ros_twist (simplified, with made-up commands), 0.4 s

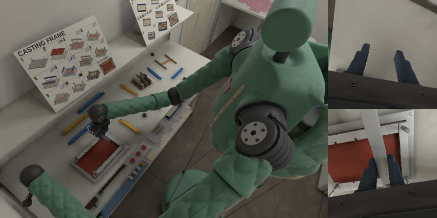R 712 9 931, 1 -1 -100, -38 -93 0, 19. L 844 360 935, 0 0 -100, 96 -28 0, 46. Base. Camera 389 625 2027, 1 -63 -78, -98 -15 12

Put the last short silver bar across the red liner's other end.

right_twist: {linear: {x: 0.025, y: 0.260, z: -0.015}, angular: {x: 0.00, y: 0.03, z: -0.10}}
right_gripper: {position: 0.000}
left_twist: {linear: {x: 0.000, y: 0.000, z: 0.000}, angular: {x: 0.00, y: 0.00, z: 0.00}}
left_gripper: {position: 0.046}
cmd_vel: {linear: {x: 0.000, y: 0.000}, angular: {z: 0.000}}
